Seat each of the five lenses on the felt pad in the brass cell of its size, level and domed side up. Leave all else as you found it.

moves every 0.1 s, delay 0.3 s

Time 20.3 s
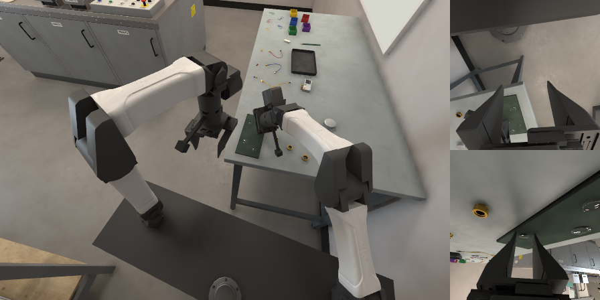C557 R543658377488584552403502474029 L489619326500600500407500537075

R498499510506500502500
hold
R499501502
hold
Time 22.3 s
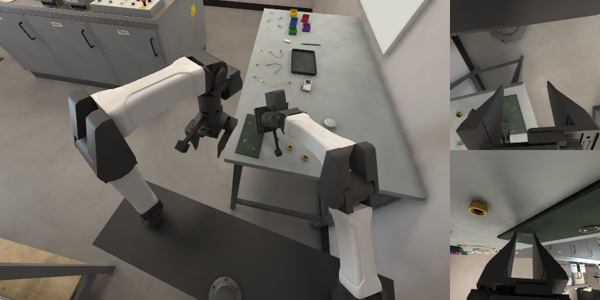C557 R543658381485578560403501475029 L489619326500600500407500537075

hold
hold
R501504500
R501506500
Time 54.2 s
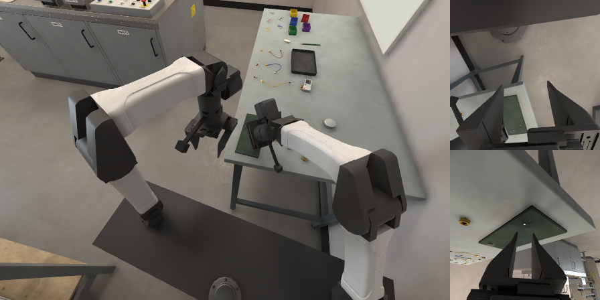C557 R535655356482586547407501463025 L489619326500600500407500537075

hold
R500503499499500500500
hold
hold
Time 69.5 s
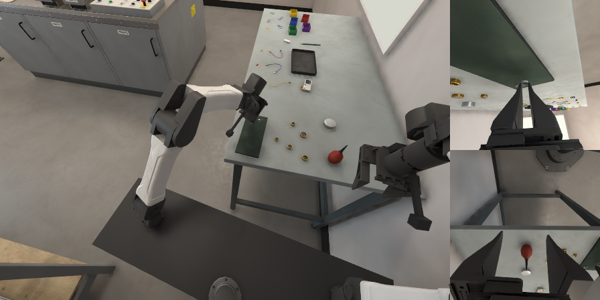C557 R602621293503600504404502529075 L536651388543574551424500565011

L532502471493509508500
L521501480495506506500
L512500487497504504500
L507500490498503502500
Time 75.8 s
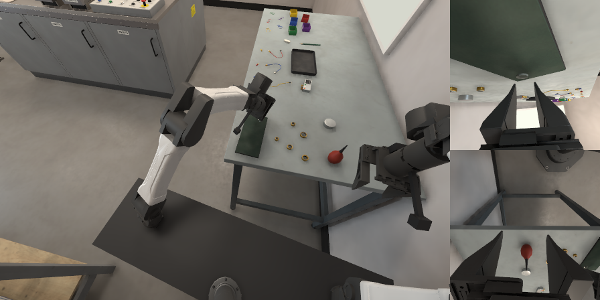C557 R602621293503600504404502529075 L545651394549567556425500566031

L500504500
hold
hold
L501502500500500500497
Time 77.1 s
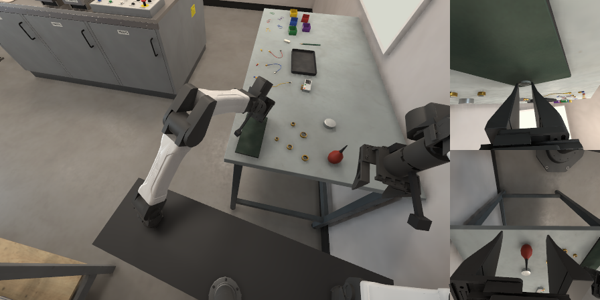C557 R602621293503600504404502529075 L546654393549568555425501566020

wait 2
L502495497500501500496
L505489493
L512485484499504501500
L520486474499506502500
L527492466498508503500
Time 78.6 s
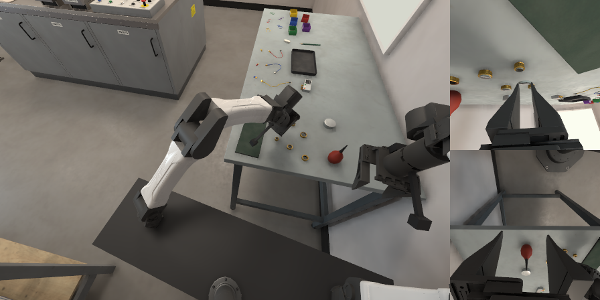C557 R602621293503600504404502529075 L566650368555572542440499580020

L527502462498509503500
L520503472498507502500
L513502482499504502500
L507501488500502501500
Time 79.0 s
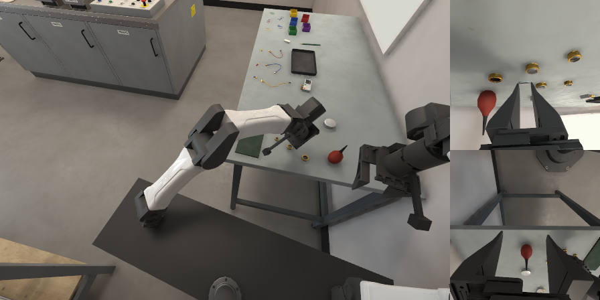C557 R602621293503600504404502529075 L578650351557575532452500587020

L505500489500502501500
L503501494
L502501497
L501501498500501500500
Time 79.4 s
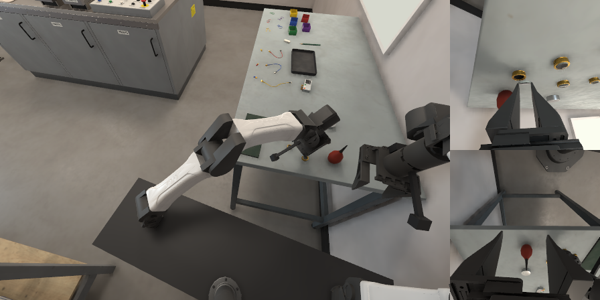C557 R602621293503600504404502529075 L584650344558577527457500590020

hold
hold
hold
L502502501499498499500
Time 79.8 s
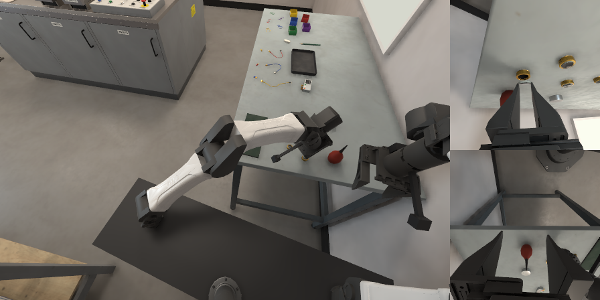C557 R602621293503600504404502529075 L585650341558577526459500591020

L503506501498497499500
L504507500498497499500
L504507501
L504504502
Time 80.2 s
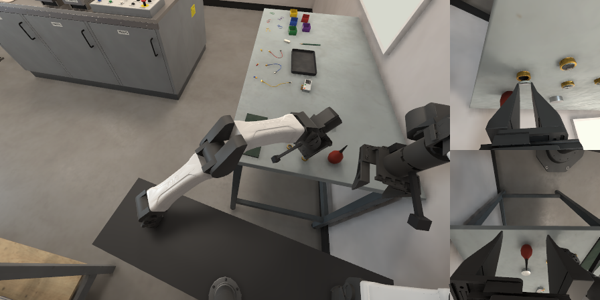C557 R602621293503600504404502529075 L585651342558577526458501591020

L503502501
L502501501
hold
hold
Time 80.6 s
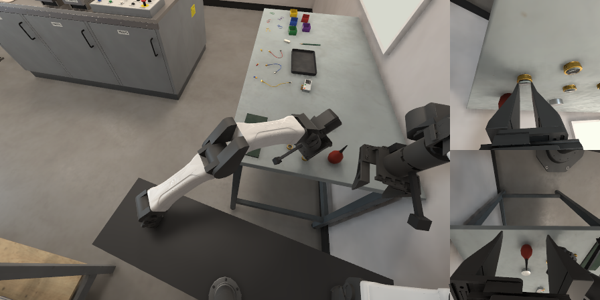C557 R602621293503600504404502529075 L586653342558577526456502590020

hold
L499500500499500501510
L499499500
hold
L499500500500500500500
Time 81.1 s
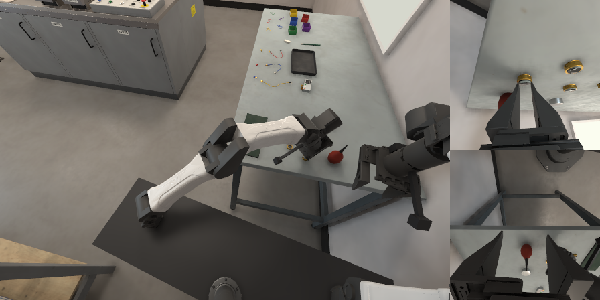C557 R602621293503600504404502529075 L587653342558577526456502590020

L499501500
hold
hold
hold
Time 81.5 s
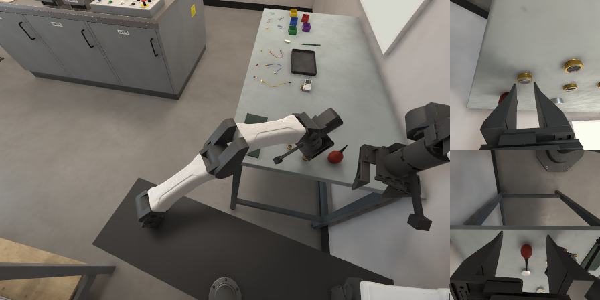C557 R602621293503600504404502529075 L587653342558577526456502590030

L499490500
L495481501500500500540
L483476505500500500540
L471475509500500500534
L465472510
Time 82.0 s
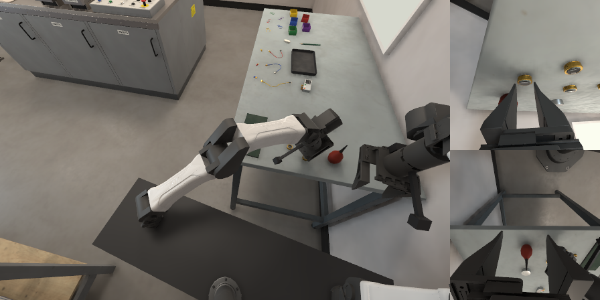C557 R602621293503600504404502529075 L586652342558578526456502590030

L467470509
L475473507
L482481505
L487489506500500501500
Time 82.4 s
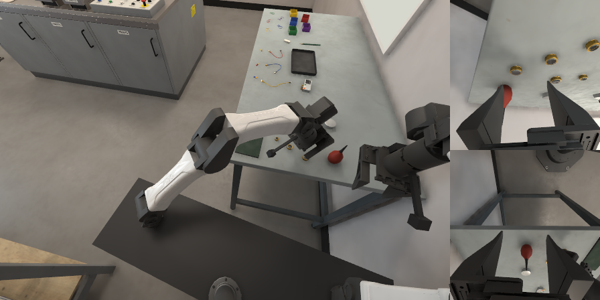C557 R602621293503600504404502529075 L578643345557578526456502590075

L491494506
L494497504
L497498502500500500500
hold
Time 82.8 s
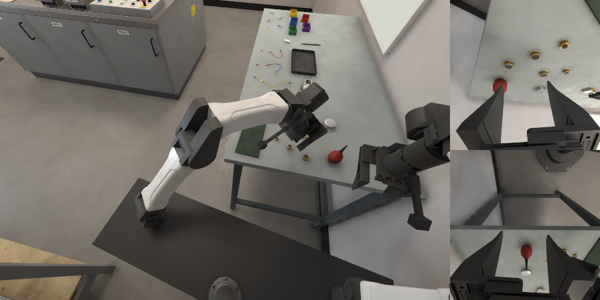C557 R602621293503600504404502529075 L570635348557578526456502590075

hold
hold
hold
hold
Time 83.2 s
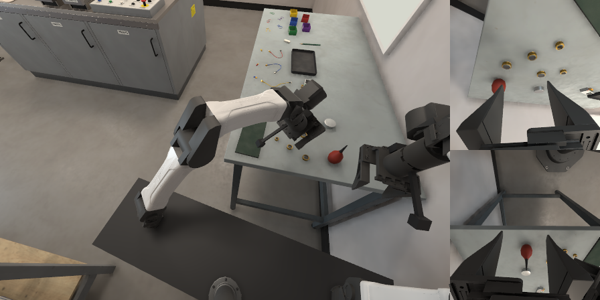C557 R602621293503600504404502529075 L568635349557578526456502590075

hold
hold
hold
hold
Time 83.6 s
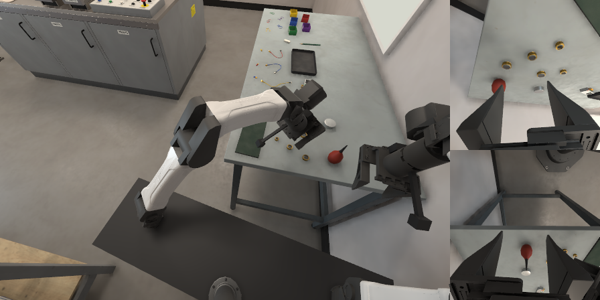C557 R602621293503600504404502529075 L568635349557578526456502590075

hold
hold
hold
hold
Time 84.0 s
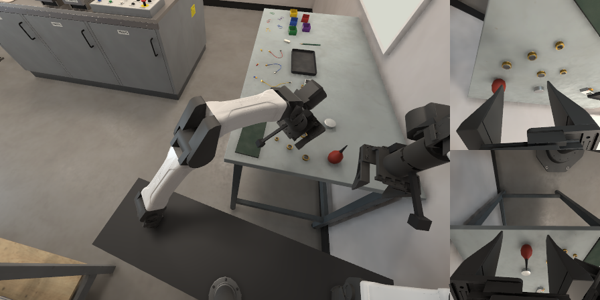C557 R602621293503600504404502529075 L568635349557578526456502590075

done
